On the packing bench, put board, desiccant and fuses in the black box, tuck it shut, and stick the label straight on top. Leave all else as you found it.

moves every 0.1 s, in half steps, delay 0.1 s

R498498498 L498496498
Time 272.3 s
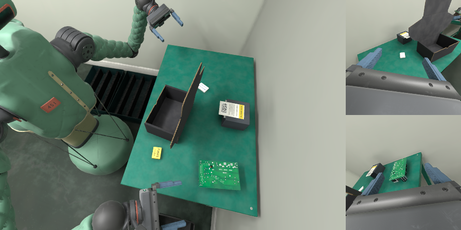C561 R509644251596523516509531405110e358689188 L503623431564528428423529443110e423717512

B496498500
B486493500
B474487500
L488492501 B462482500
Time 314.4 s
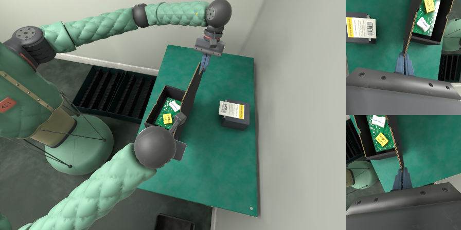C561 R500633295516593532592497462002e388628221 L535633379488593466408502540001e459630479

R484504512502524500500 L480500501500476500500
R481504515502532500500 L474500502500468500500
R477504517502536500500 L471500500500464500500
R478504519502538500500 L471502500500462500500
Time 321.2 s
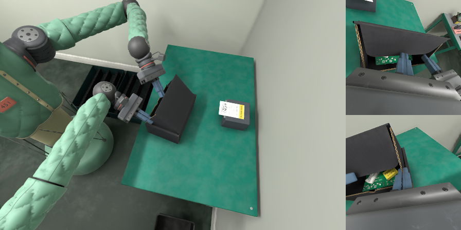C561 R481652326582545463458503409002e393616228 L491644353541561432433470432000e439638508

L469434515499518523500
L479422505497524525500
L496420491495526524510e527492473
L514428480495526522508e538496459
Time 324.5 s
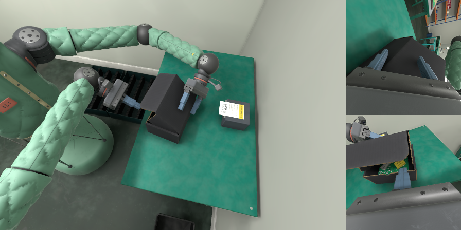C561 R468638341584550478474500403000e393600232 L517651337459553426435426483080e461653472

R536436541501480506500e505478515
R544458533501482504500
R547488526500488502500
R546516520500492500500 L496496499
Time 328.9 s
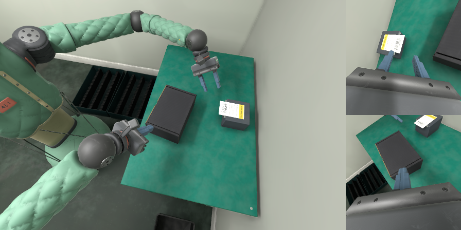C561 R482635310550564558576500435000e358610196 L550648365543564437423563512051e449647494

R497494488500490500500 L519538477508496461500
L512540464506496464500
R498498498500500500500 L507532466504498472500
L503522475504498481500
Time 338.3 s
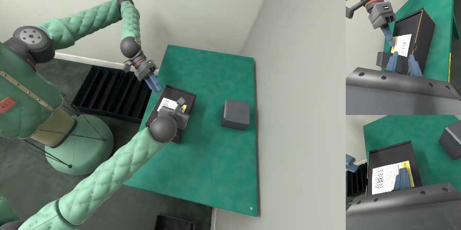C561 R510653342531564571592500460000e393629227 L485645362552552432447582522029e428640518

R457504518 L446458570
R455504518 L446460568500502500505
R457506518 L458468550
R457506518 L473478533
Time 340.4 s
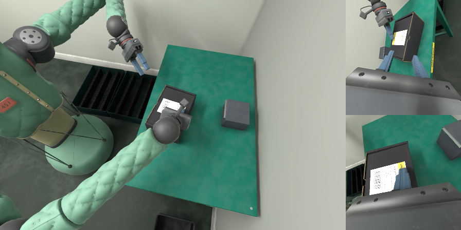C561 R513653341531564571592500460000e394630228 L472635380551551431447582522050e404624535

hold
hold
L498496498
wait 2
R498492500
R496478499500500500510
R492456492500500500507 L496496499
R483440479500500500524
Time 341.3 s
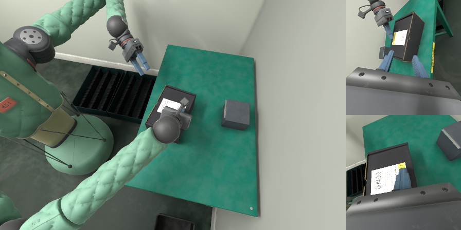C561 R513650340530564570592500460004e393628228 L472636380551552431447582522050e404624535

R468434460e483472477
R458440442500500500540e469474462
R454440432
R455448438500498500512
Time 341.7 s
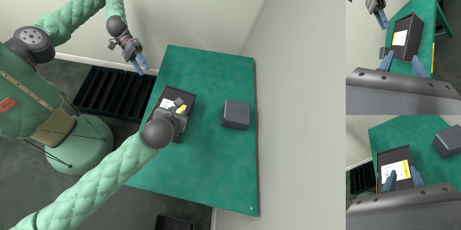C561 R505637330531564570592500460044e386621219 L471635380551551431448582522050e404624535

R467458452
R476472468
R486486485
hold
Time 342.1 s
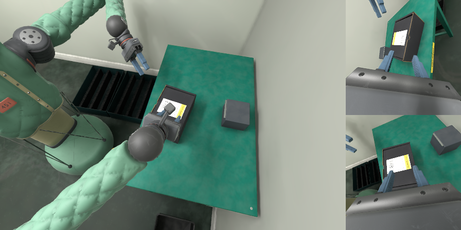C561 R500631322530564571592500461051e381619214 L471635380551551431447582522050e403624536

hold
hold
hold
hold
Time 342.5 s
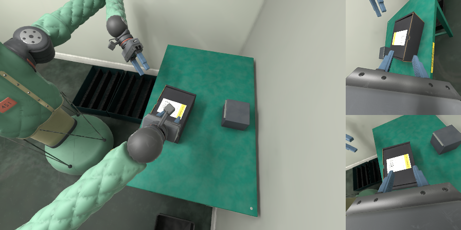C561 R500631322530564571592500461051e380619213 L471635380551551431447582522050e404624535

hold
hold
hold
R498496498
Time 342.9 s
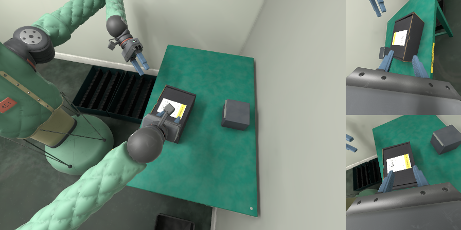C561 R500631322530564571592500461051e380619213 L471635380551551431447582522050e404624535

hold
hold
hold
hold
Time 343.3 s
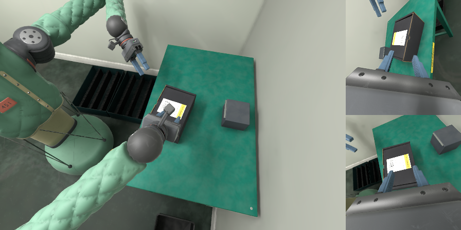C561 R500631322530564571592500461051e380619213 L471635380551551431447582522050e404624535

done
